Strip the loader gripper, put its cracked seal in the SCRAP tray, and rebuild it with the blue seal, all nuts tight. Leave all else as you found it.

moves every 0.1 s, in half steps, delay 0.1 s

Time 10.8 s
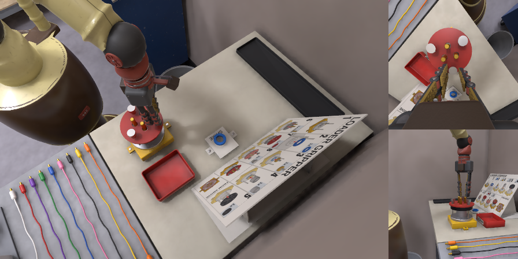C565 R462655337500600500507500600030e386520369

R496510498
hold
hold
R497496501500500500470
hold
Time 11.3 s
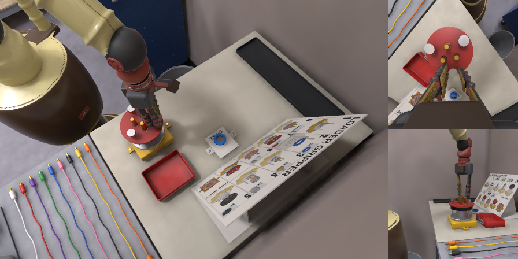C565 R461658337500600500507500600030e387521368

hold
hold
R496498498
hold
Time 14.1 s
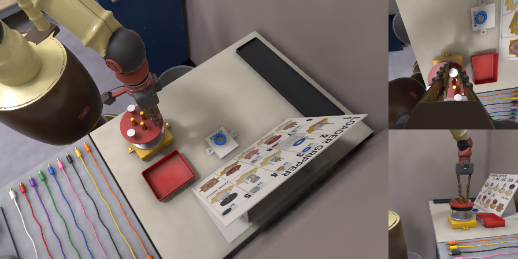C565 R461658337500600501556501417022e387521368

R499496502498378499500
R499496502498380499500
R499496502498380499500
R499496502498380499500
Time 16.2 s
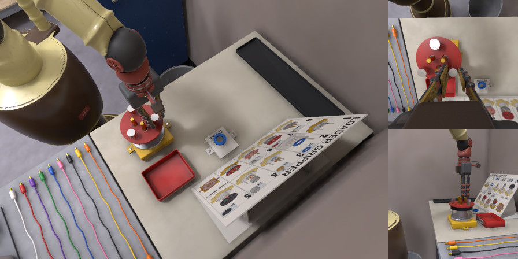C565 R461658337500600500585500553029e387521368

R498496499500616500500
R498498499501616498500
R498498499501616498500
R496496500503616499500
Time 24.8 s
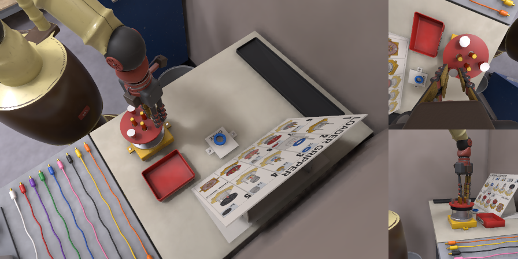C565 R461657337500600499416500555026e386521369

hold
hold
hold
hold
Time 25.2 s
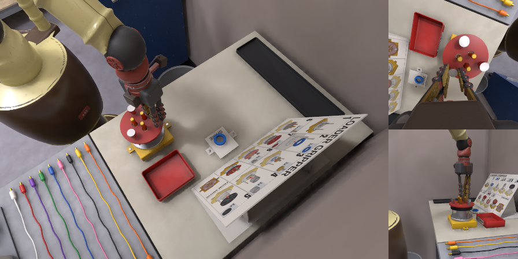C565 R461657337500600499416500555023e387521369

R498498499501476498500
R498498499500430500500
R498498499500396500500
R498498499500386500500
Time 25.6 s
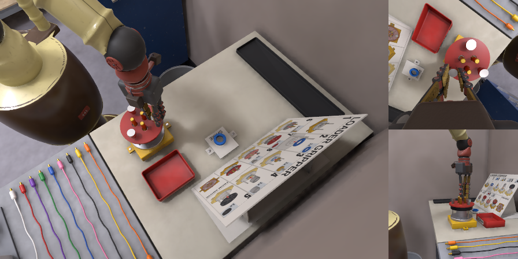C565 R461657337500600500403500525022e387521369

R498498499500384500500
R498498499500384500500
R498498499499384502500
R498498499497384501500
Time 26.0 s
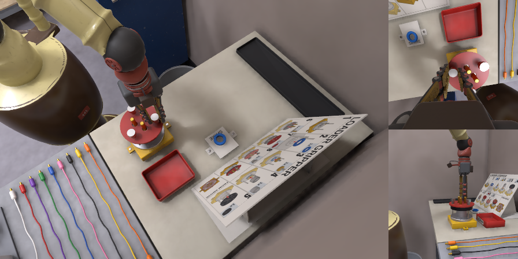C565 R461657337500600500416500446022e387521368

R498498499497384501500
R498498499497384501500
R498498499497384501500
R498496499497384501500
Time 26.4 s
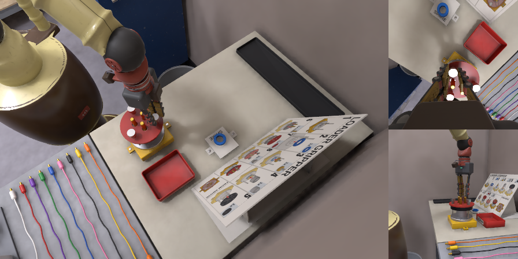C565 R461657337500600501484501401022e387521368

R498496499497384501500
R498496499497384501500
R498496499498384499500
R498496499498384499500
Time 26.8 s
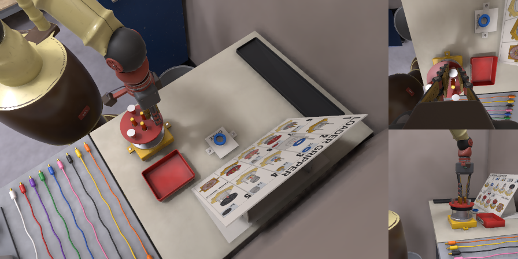C565 R461657337500600501563501422022e387521368

R498496499498384499500
R498496499498384499500
R496496498498384499500
R496496498498384499500
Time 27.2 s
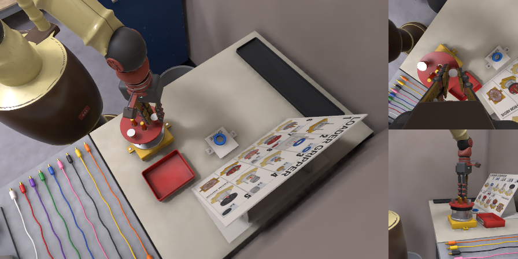C565 R461657337499600501600501495022e387521368

R496496498498386499500
R496496498498386499500
R496496498498408499500
R498498499498452499500
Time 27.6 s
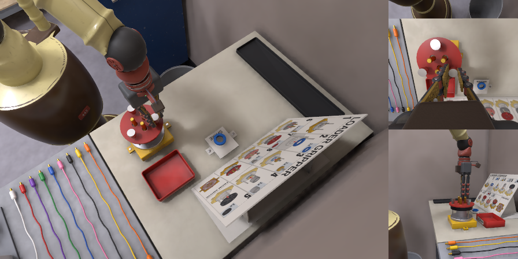C565 R461657337499600501572500569022e387521368

hold
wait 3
R496498498498500499510
R496498498498500499507
hold
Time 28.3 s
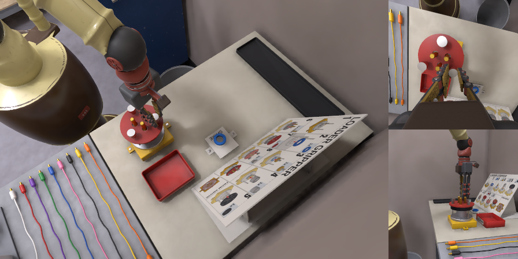C565 R461657337500600500564500577022e387521368

hold
R498496499
hold
R498496499501526498500
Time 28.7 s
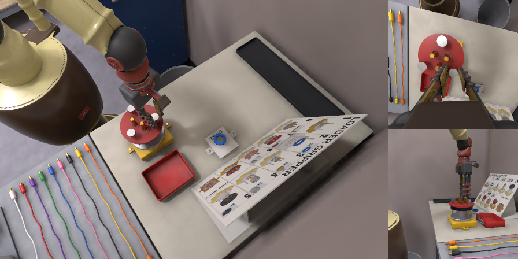C565 R461657337500600500564500577029e387521369

R496496498501570498500
R496496498501602498500
R496496498502614501500
R498498499502616501500
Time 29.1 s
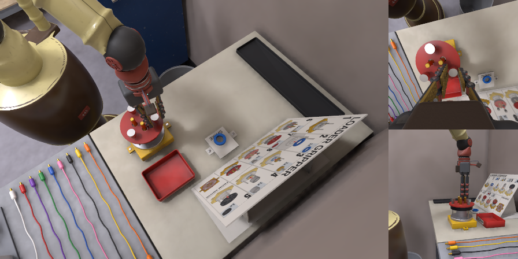C565 R461657337500600500594500535029e386521369

R498498499500616500500
R497498501501616498500
R496496500501616498500
R496496498501616498500
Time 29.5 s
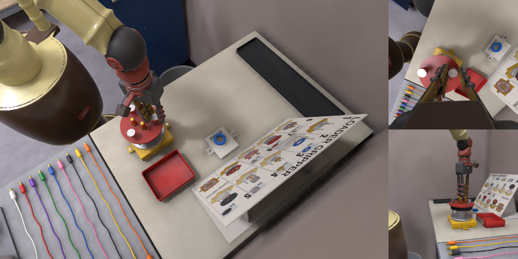C565 R461657337500600500589500453029e387521368

R496496498500616500500
R498498499500616500500
R498498499501616498500
R496498498501616498500
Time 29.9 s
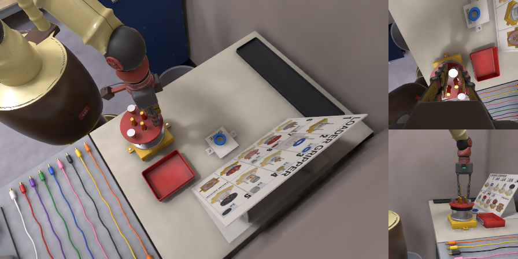C565 R462657337500600500525500403029e386521369

R496496498503616499500
R496496498503614499500
R498496499500614500500
R498496499500616500500
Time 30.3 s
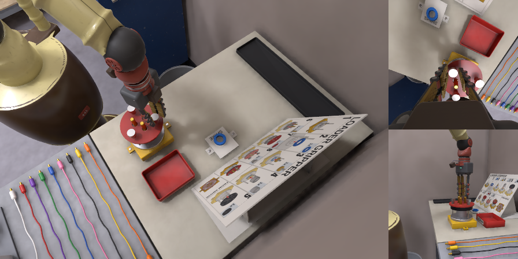C565 R461657337500600500445500416029e386521368

R497496501501616498500
R496498498501616498500
R496496498501616498500
R496496498501616498500
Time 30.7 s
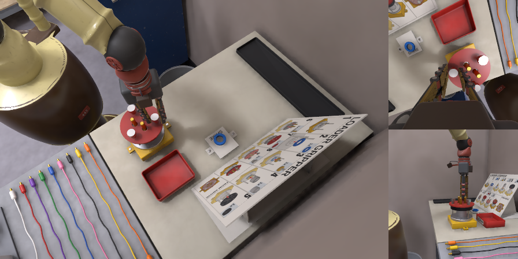C565 R461657337500600500401500485029e386521369

R498496499501616498500
R497498501502590501471
R497498501502546501500
hold
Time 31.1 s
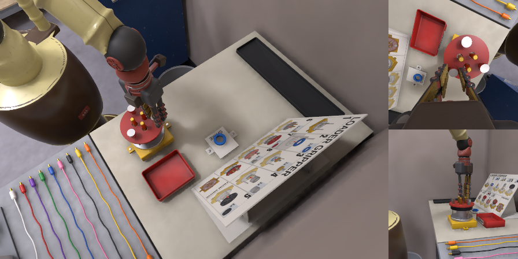C565 R461657337499600500415499553029e387521369

R496496498
hold
hold
hold
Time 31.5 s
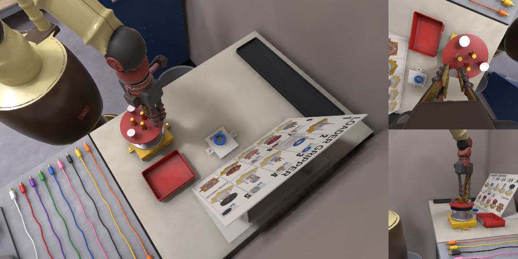C565 R461657337499600500416499554023e387521368

hold
hold
hold
R498496499498476499500
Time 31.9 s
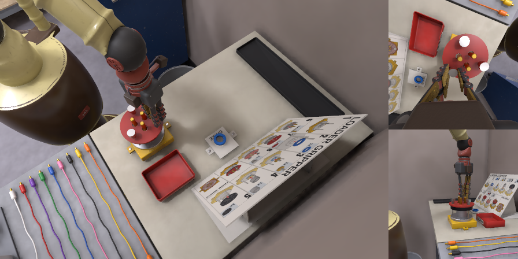C565 R461657337499600500416499554022e387521368

R498496499498432499500
R498496499498398499500
R498494499500386500500
R498494499500384500500
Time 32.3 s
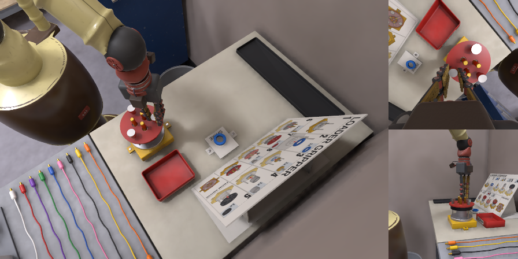C565 R461657337500600500400500506022e387521369

R498494499500384500500
R498494499500384500500
R498494499498384499500
R498494499498384499500
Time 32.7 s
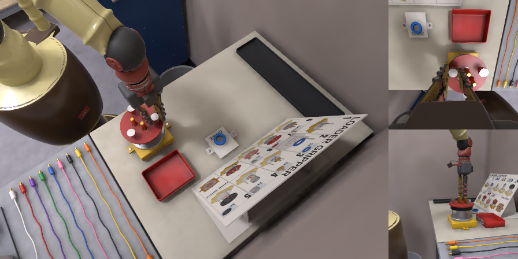C565 R461657337500600500429500430022e386521369

R498492499500384500500
R498492499500384500500
R498492499498384499500
R498492499498384499500
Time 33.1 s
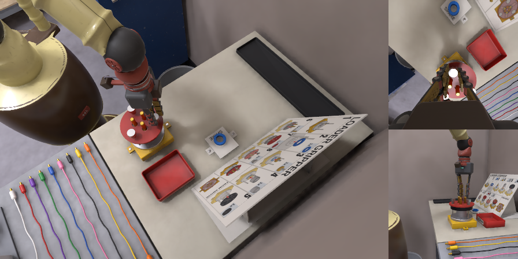C565 R461657337500600501505501400022e386521368

R498492499497384501500
R498492499497384501500
R498490499498384499500
R498490499498384499500
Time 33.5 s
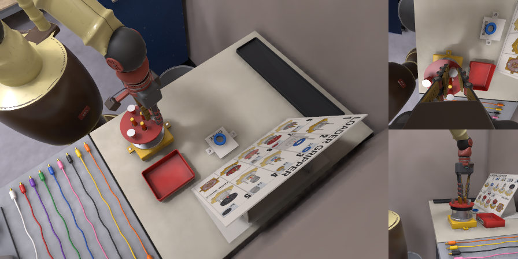C565 R461657337499600501577501437022e386521368

R498490499498384499500
R498490499498384499500
R498490499498384499500
R498490499498384499500
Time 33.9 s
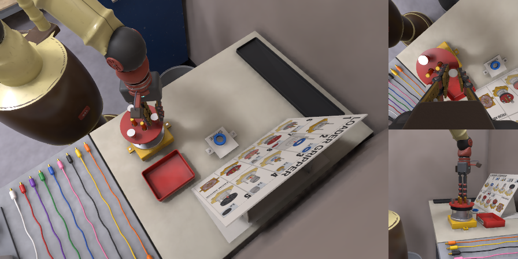C565 R461657337499600500599501515022e386521369

R498490499500384500500
R496494498500410500500
R496500498500454500500
hold
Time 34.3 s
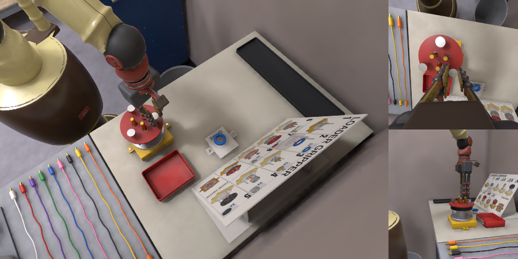C565 R461656337500600500565500576022e386521369

hold
R496496498500500500500
hold
hold
R496478500
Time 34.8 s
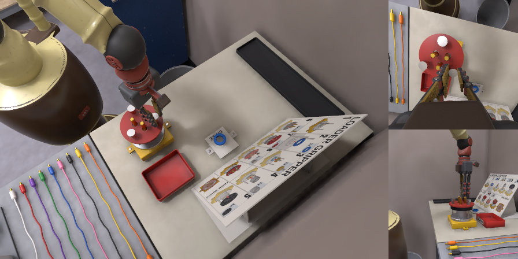C565 R461656337500600500564500577022e386521369

R500462500500506500500
R514466504500530500500
R529486508500556500500
R548504510501584498500
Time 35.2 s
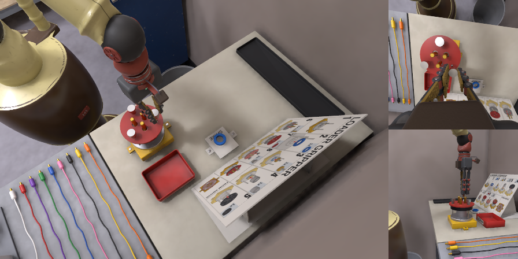C565 R463651338500600500574500567022e385519370

R558514512501602498500
R558524512501610498500
R552532512501610498500
R542542509501610498500
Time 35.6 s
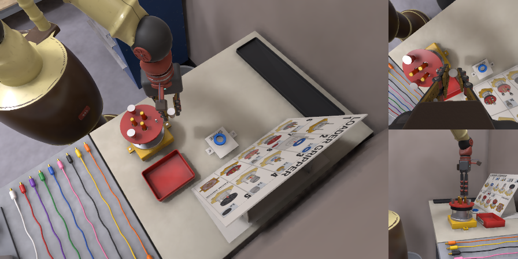C565 R476655340499600500600501501022e394524369

R532550507501612498500
R520558504501612498500
R512562503500612496500
R504564502499610497500
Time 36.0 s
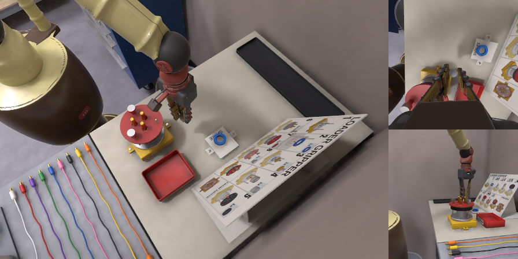C565 R482667341499600500570501429022e403531367

R500562500501608498500
R497556501501594498500
R498544499501572498500
R498532499501540498500
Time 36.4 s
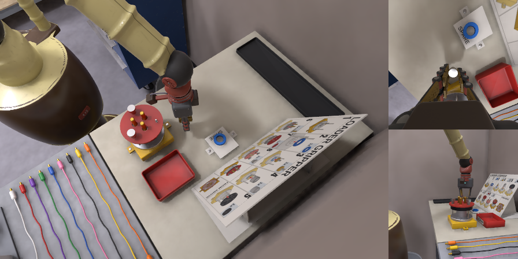C565 R483680342500600500506500400022e409538366

R496526498500516500500
R496522500
R497516501
R497508501
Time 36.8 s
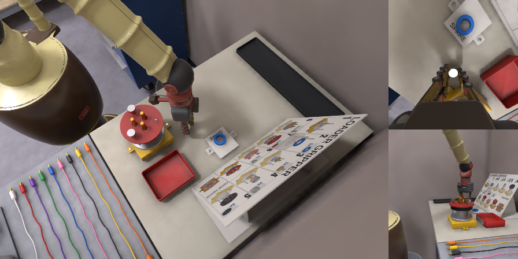C565 R483686342499600500494500400022e412542365

hold
R496500498
hold
R496500498500500500510
Re511500496
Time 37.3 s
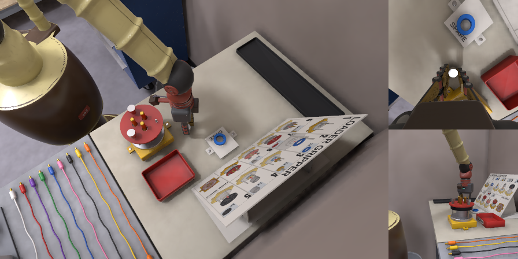C565 R483687342500600500494500400022e413542364

hold
hold
hold
hold
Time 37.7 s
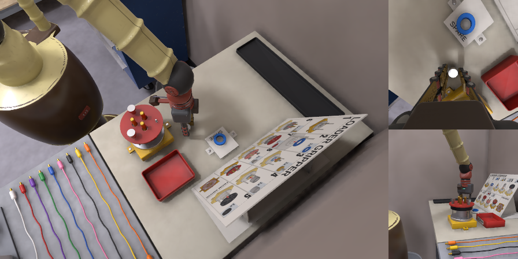C565 R483687342499600500494500400032e413542364

hold
hold
hold
R498474499
R498452499501506498497
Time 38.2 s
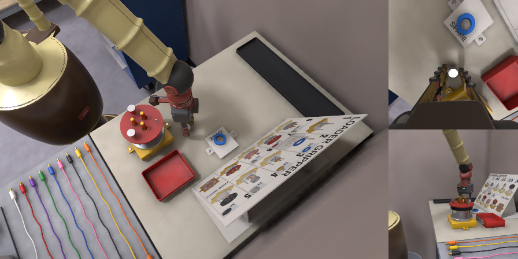C565 R483687342500600500494500400032e413542364

R498436499501534498500
R494434499500570500500
R494428499500596500500
R489422500502610501500
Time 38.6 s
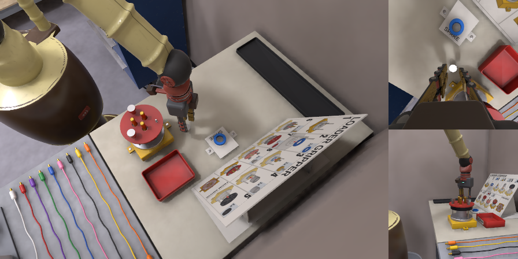C565 R483676342501600500470500405032e408536366

R478420501502616501500
R466422503502618501500
R448432504500618500500
R437442503500618500500
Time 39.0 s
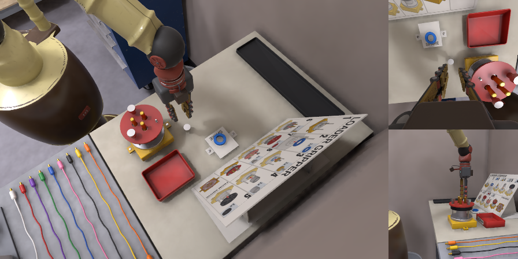C565 R479661342500600500410500457029e399527369

R429456504503618499500
R426466505503618499500
R421472505502618501500
R421474507502618501500
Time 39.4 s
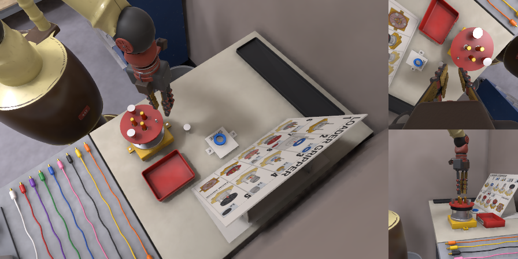C565 R465651343501600500408501539029e385519372

R419476506502618501500
R419480506502614501500
R430492505502602501500
R448504504501582503500
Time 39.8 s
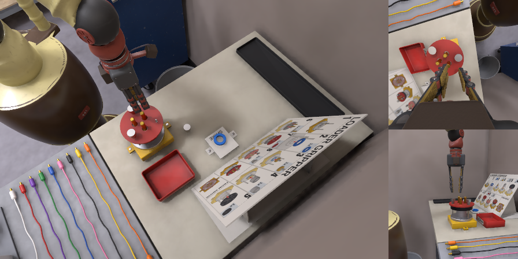C565 R449647345501600500468500595029e371513376

R471508501501548503500
hold
hold
hold
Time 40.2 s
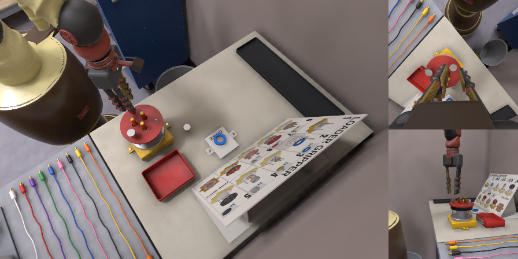C565 R442648346500600500507500600029e367512377

hold
hold
hold
hold
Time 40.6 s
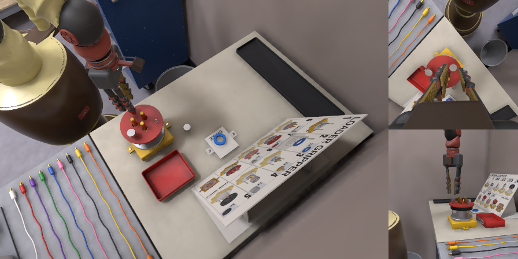C565 R442648346500600500507500600029e367512377

hold
R496516500
R496532500
R496536500
R498528499
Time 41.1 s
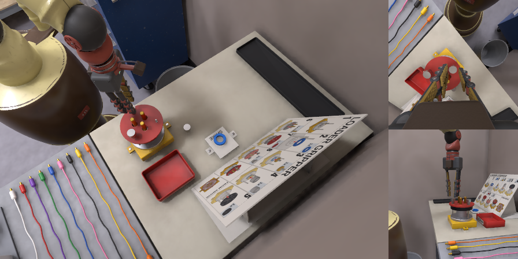C565 R442652346500600500506500600029e369513376

R498522499
R496518498
R496508498
R496502500
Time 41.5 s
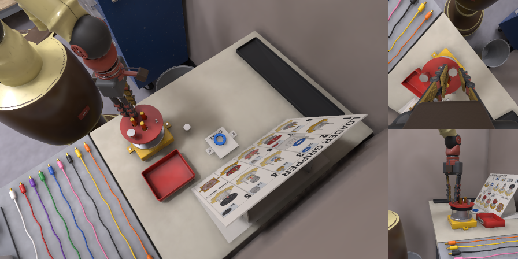C565 R442658346499600500506500600029e373515375

hold
R498498499500500500471
hold
R498496499
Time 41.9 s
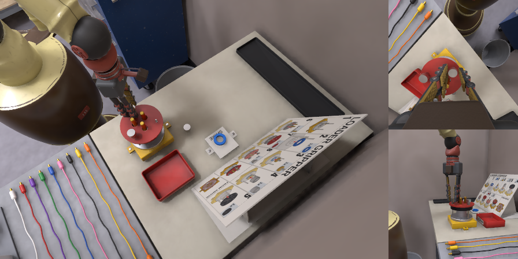C565 R442658346499600500506500600029e373515374

hold
hold
hold
hold
